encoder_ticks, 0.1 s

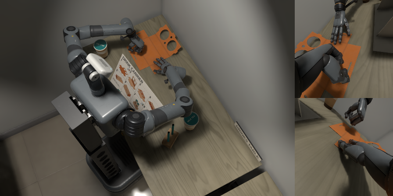R joints 67 27 -91 76 107 -25 -39, 542 91 -26, -1 13 -99, 13 98 12, 46, tips 69 88 86, 34 146 93, 6 157 96, -22 148 93. L joints 22 72 -37 102 97 -63 -29, 478 312 41, -32 2 -95, -56 80 21, 1, tips 17 -23 107, 24 -36 72, 6 -44 75, -13 -40 67. Torso joints 699. Base. Camera -148 -685 1792, 24 35 -90, 77 -64 -4
2815,2353,1016,2913,3265,1760,1600,46,69,88,86,34,146,93,6,157,96,-22,148,93,2299,2868,1632,3204,3147,1326,1720,1,17,-23,107,24,-36,72,6,-44,75,-13,-40,67,699,0,0,2048

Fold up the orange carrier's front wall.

2840,2329,961,2903,3223,1786,1661,48,71,85,88,34,146,93,6,153,102,-23,147,93,2266,2871,1629,3287,3120,1363,1733,0,17,-23,107,24,-36,72,6,-44,75,-13,-40,67,698,0,0,2048
